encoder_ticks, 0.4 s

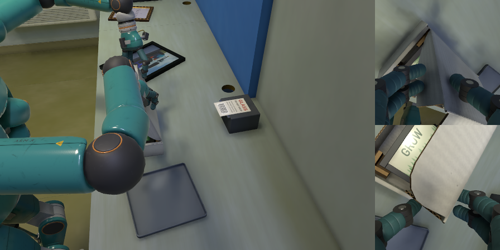R joints 105 54 -78 115 79 -61 60, 477 8 185, 25 38 -89, 82 40 41, 38, tips 0 -28 146, 12 27 147, -12 27 147. L joints 85 76 -60 100 -74 73 -17, 513 214 179, 4 -38 -92, 52 -78 35, 29, tips 0 24 145, 12 -22 147, -12 -24 147. Torso joints 434. Base. Camera 360 -697 787, 25 68 -69, 94 -35 -1
3243,2658,1164,3357,2950,1359,2726,38,0,-28,146,12,27,147,-12,27,147,3012,2913,1367,3190,1208,2876,1860,29,0,24,145,12,-22,147,-12,-24,147,434,0,0,2048

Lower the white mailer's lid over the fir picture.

3141,2692,1146,3516,2667,1437,2833,36,0,-26,145,12,26,147,-12,27,147,2862,3003,1410,3291,1262,2712,1713,21,0,18,144,12,-17,145,-12,-18,146,434,0,0,2048
